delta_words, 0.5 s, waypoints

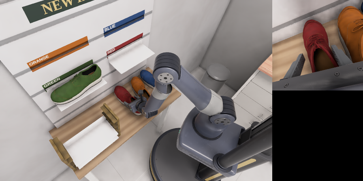R 0 941 595, -46 60 66, 82 0 57, 71. Base. Camera 1006, 3 81 58, 100 -4 0

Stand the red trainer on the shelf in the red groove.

R right 0 tipaway 0 close 25 B500500500
